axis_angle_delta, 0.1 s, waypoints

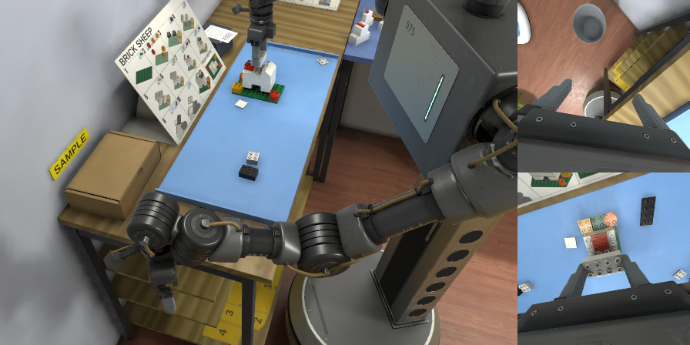R 317 -556 144, 0 0 -100, -48 -88 0, 62. L 638 162 112, 0 0 -100, 0 -100 0, 110. Base. Camera 562 614 927, -14 -65 -75, -98 18 3

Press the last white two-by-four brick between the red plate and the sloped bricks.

right position: 0.0 0.0 -0.8; rotation: 0.41 -0.66 0.63 0.2; gripper: 5.2
left position: 0.0 0.1 0.0
